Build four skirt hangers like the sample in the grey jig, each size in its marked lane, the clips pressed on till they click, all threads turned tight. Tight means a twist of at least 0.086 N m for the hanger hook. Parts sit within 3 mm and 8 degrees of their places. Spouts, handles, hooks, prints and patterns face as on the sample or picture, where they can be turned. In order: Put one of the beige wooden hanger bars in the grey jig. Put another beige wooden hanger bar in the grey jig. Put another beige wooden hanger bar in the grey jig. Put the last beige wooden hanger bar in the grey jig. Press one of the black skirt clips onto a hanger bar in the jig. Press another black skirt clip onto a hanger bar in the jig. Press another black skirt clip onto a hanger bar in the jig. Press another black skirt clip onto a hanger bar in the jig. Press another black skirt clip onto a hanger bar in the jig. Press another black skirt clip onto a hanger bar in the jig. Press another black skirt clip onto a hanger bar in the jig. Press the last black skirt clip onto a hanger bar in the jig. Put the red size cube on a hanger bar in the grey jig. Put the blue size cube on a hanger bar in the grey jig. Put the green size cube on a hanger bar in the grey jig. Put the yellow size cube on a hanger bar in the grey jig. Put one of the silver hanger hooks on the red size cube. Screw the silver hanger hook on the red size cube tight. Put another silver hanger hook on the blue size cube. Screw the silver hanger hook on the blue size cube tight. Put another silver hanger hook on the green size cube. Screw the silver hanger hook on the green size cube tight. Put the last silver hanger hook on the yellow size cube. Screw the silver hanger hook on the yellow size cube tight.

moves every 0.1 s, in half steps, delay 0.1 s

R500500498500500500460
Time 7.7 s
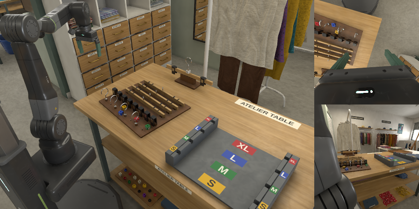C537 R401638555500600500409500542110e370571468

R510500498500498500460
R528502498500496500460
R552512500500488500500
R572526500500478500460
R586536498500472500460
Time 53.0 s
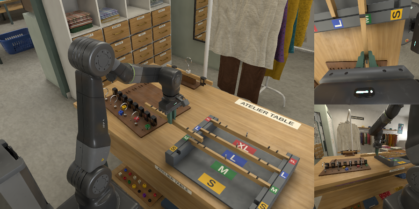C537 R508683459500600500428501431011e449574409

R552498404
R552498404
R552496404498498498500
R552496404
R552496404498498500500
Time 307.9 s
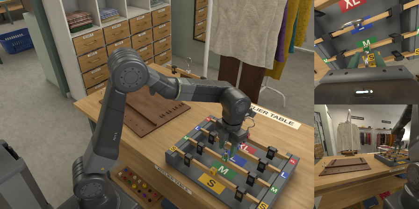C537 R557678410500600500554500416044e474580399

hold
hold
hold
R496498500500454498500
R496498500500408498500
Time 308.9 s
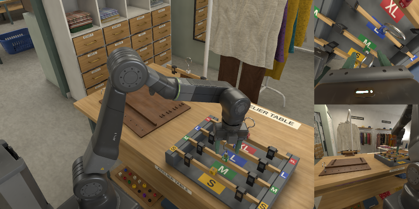C537 R557679410500600500600500507064e474580399

R496498500500392500500
R496498500500392500500
R498498500500392500500
R498498500500392500500
R498498500500392498500
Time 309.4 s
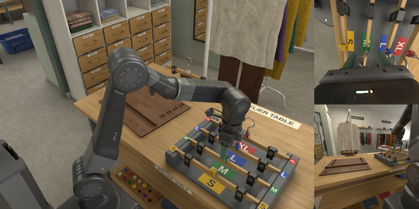C537 R557679410500600500544500590064e474580399

R498498500500392498500
R498498500500392500500
R498498500500392500500
R498500500500392500500
R496498500500392500500
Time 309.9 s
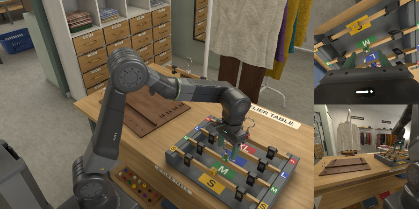C537 R557678410500600501445500583064e474580399

R498498500500392498500
R498498500500392498500
R498498500498392500500
R498498500500392500500
R498500500500392500500
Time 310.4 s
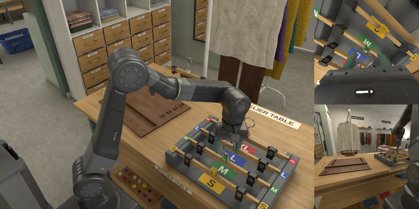C537 R557678410500600500400500495064e474580399

R498498500500392498500
R496498500500390498500
R496498500500392500500
R498498500500392500460
R498498500500392500460
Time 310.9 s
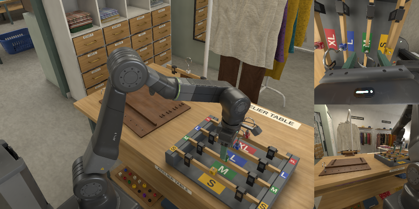C537 R557679410500600500454500411064e474580399

R498498500500400500460
R498498500500438500500
R498500500500486498500
R498498500500542498460
R496498500500588500476
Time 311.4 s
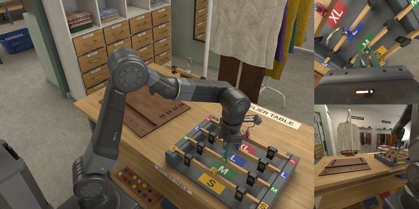C537 R557679410501600500505500400024e474580399

R498498500502606500500
R498500500500608500500
R498498500500608500500
R498498500500608500500
R496498500500608500500
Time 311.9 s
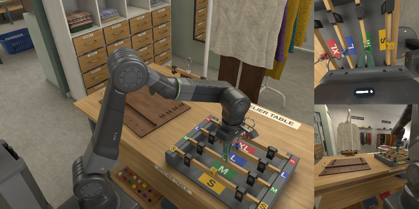C537 R557679410500600500418500442004e474580399

R498498500500608500500
R498498500500608500500
R498498500500608500500
R498498500500608500500
R498498500500608500500
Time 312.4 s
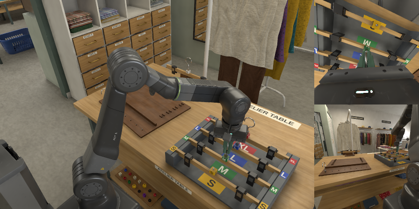C537 R557679410500600500409500541004e474580400

R498498500502610500500
R498498500502610500500
R498498500500608500500
R498498500500608500500
R496498500500608500500
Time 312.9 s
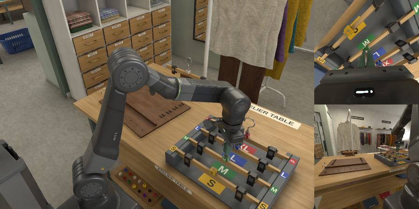C537 R557679410500600500490500599004e474580400

R496498500500608500500
R498498500500608500500
R498498500500608500500
R498498500500608500500
R498498500500608498500
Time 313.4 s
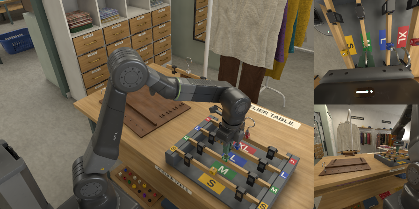C537 R557679410500600500581500559004e474580400

R498498500500608498500
R496498500500608500500
R496498500500608500500
R498498500500608500540
R498498500500608500540
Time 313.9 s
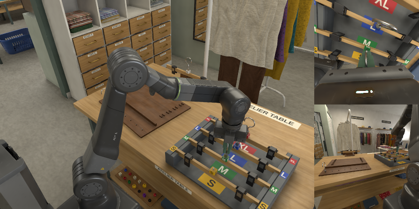C537 R557679410500600500592500460004e474580400

R498498500500600500540
R498498500500562500540
R498498500500522500535
hold
hold
